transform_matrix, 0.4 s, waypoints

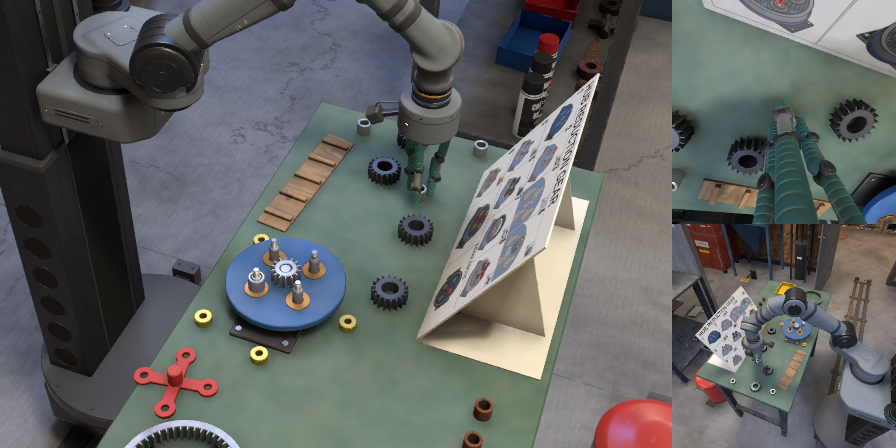R 602 56 22, 0 0 -100, 86 -51 0, 25. Base. Camera 854 -1175 1135, -22 68 -70, 94 34 3
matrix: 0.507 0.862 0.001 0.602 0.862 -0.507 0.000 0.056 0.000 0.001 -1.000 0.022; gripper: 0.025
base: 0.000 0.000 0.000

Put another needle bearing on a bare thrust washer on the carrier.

matrix: 0.513 0.859 0.001 0.598 0.859 -0.513 0.001 0.044 0.001 0.000 -1.000 0.050; gripper: 0.019
base: 0.000 -0.001 0.000
